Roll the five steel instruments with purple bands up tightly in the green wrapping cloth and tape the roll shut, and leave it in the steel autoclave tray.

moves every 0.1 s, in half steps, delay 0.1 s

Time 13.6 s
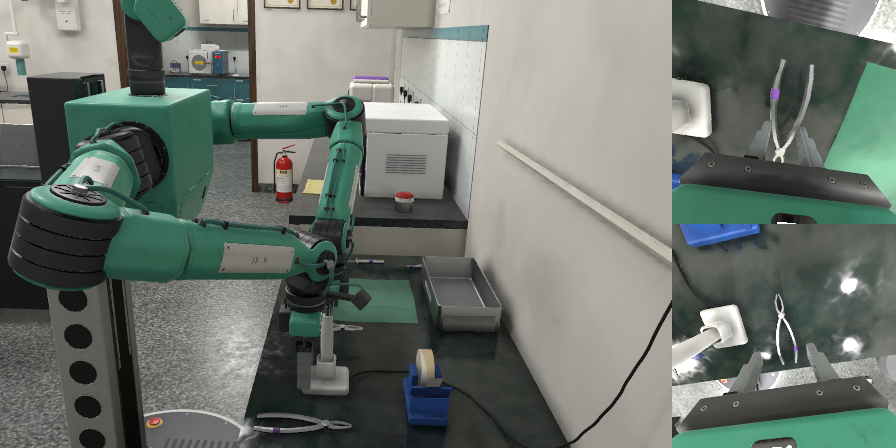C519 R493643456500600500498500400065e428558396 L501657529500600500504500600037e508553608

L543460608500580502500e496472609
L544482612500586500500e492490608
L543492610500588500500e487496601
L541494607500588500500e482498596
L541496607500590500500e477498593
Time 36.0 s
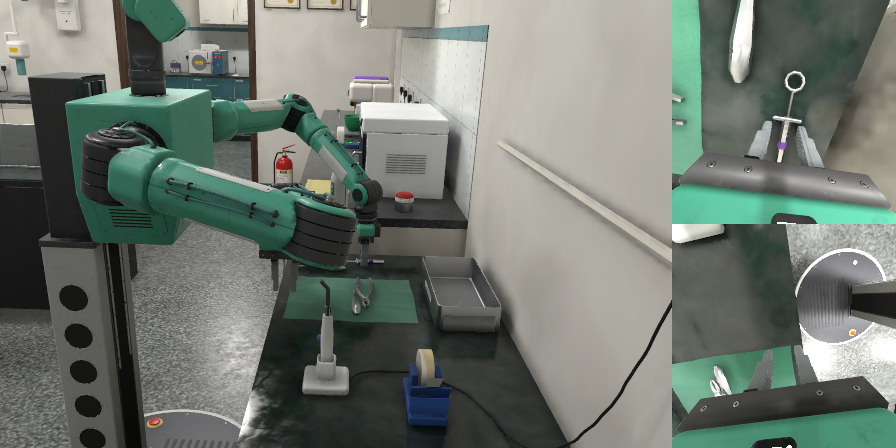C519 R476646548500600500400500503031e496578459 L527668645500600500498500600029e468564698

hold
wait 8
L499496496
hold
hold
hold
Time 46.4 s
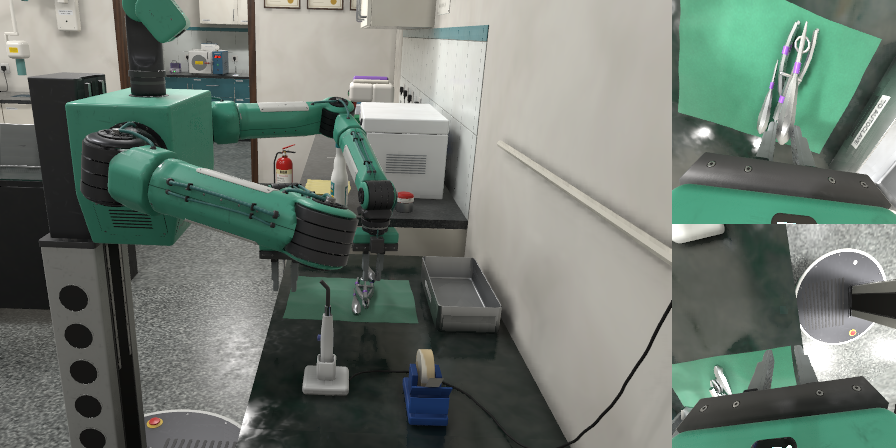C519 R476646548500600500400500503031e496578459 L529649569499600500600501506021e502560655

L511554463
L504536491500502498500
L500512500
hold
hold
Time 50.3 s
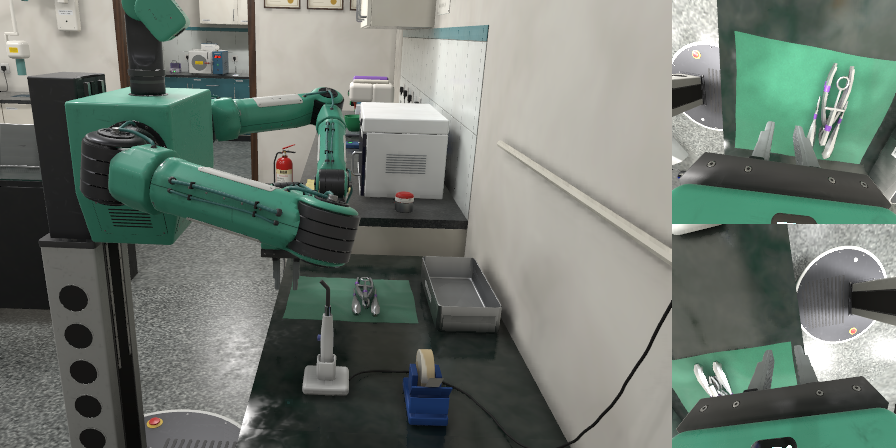C519 R477647553500600500400500503031e497578462 L499646587500600500600500495029e494556671

R521526595 L410518571
R515540574500498498500 L434534549500498500500
R506548542 L461546525
R503530515 L484530507
hold
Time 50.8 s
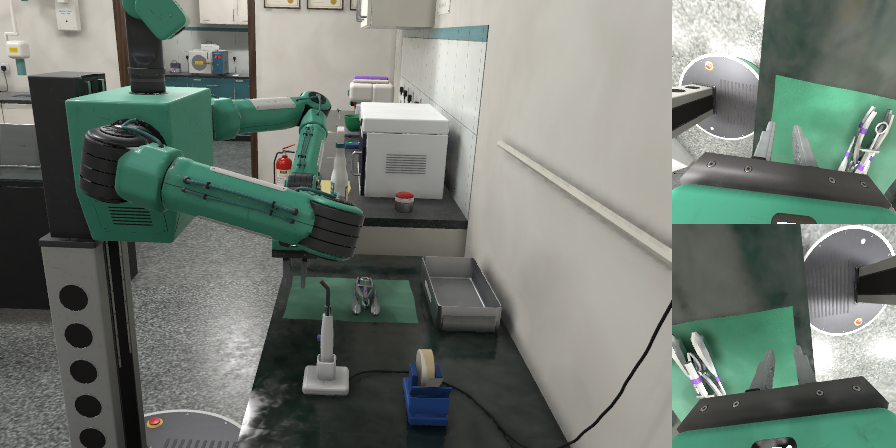C519 R481656571500600499400500502028e501584481 L482654601500600500600500497026e483560685

R498500498
hold
hold
L498498500
hold
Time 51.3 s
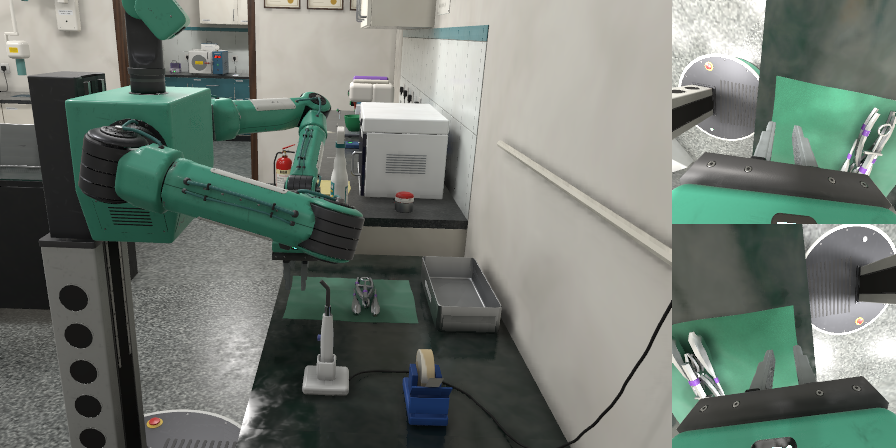C519 R481656571500600500400500502028e500585482 L482654601500600500600500497026e483561685

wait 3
R498498498 L499498496
hold
hold
R498498498
hold
hold
Re504490501
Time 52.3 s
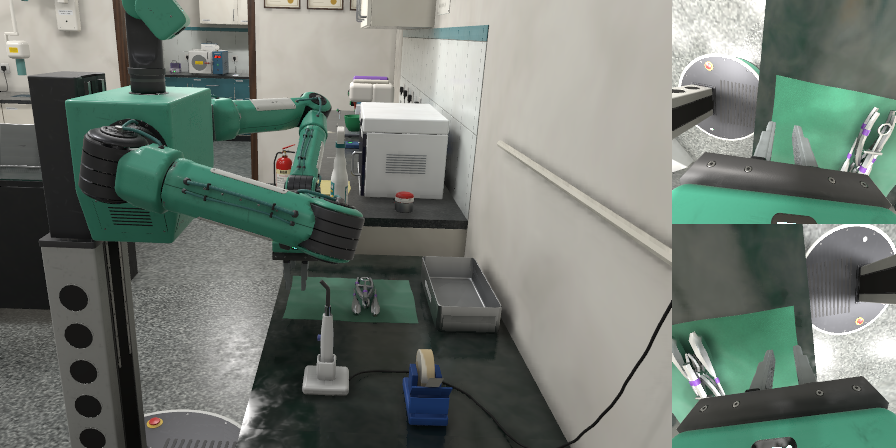C519 R481656571500600500400500502028e500585482 L482654600500600500600500497026e483561685

Re511462508
R498498498500502500500e514442515
Re513434519
Re508454514
hold
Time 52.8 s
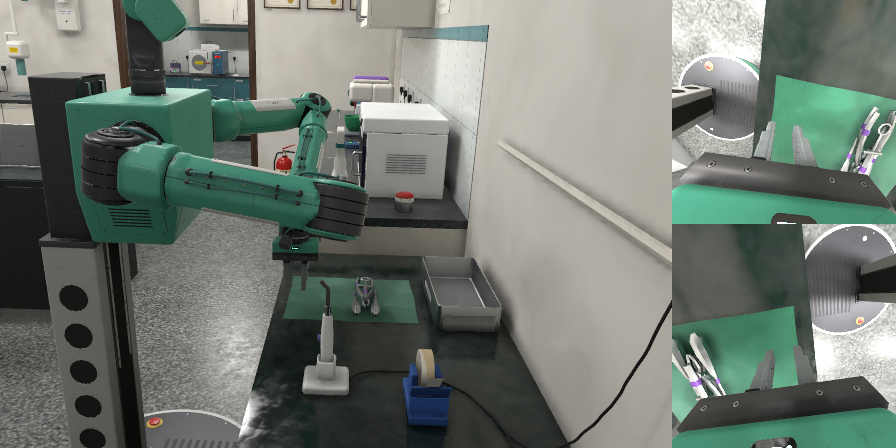C519 R481656571500600500400500503028e503574485 L482654600500600500600500497026e483561685

hold
hold
hold
R500518498 L500520498
R503538496 L505540497
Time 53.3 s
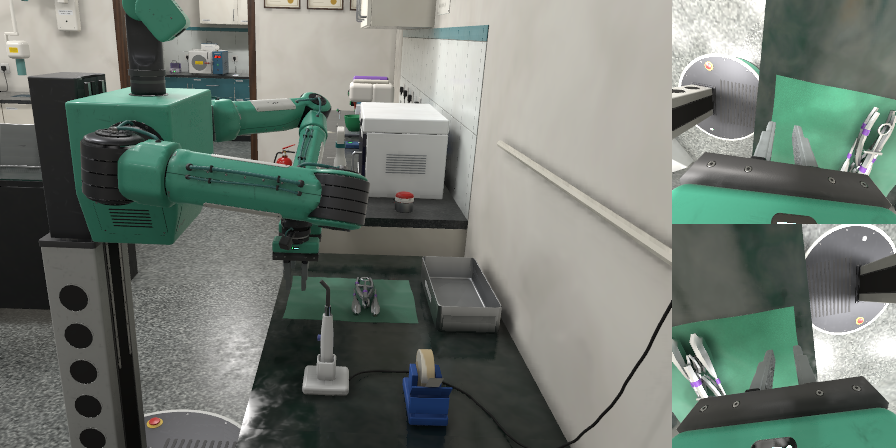C519 R481656571500600500400500503028e503572485 L482654600500600500600500497026e483561685

R505548497 L507548497e511526486
R502546498 L504544499e510518488
R498538500 L502538500e506522489
R498528498 L500528500
R498520498 L496520499
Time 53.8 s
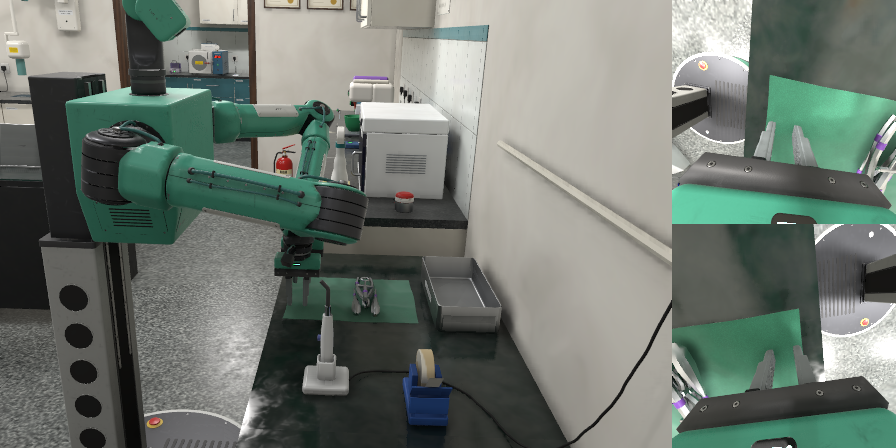C519 R482668571500600500400500503028e502579486 L484666600500600500600500497026e486567682

R498512498 L498512498
R498512498500500500497
R500512498500500500496
R500512498500500500490
hold
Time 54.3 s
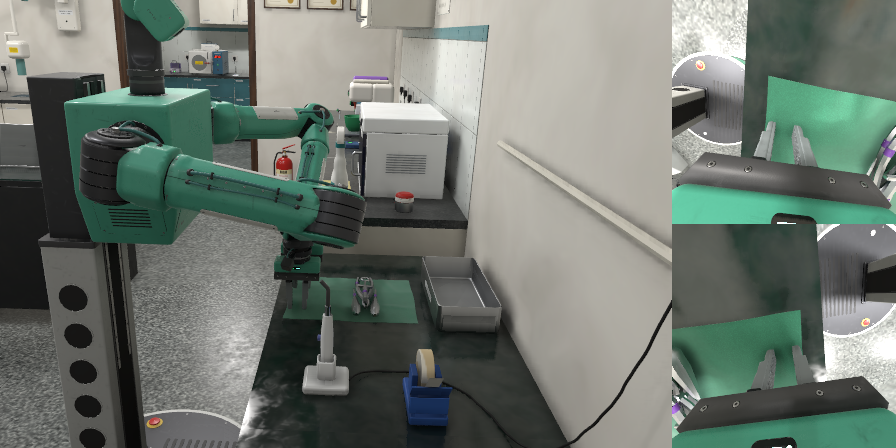C519 R482669571500600500400500503025e502580486 L483668600500600500600500497025e486569682

R498512498498500500508
hold
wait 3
L498504500
L498508500
hold
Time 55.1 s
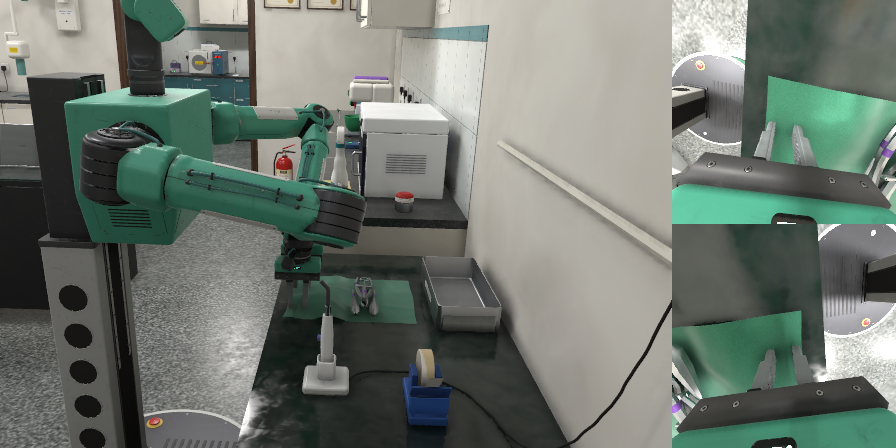C519 R482669571500600500400500503025e502580487 L483668600500600500600500497025e486569682

hold
hold
R497512495500500500495 L500508500500500500494
hold
L498508500
hold
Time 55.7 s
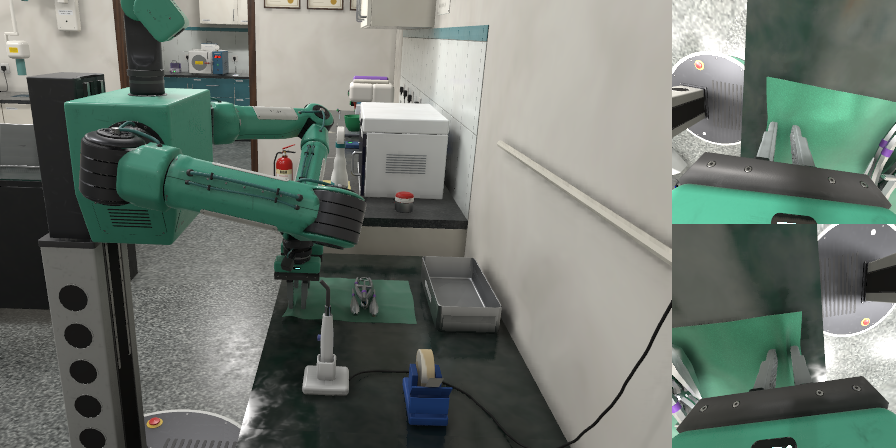C519 R482669571500600501400500503021e502581486 L483668600501600500600499497020e486569682

R499512496498500500493 L498508500500500500494
hold
hold
hold
R501512496498500500495 L498508500500500502495
